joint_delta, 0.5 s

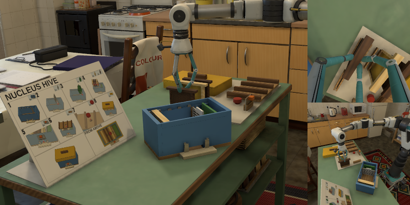R joints 95 28 -90 47 -91 89 -66, 733 -202 105, 0 0 -100, -7 -100 0, 18, tips 0 -21 201, 9 8 200, -10 8 200. Torso joints 277. Base. Camera 31 1272 631, 47 -82 -34, -88 -48 -5

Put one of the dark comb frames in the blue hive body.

R526500505503505528503485t500523492i496484494m503486495 B500500500
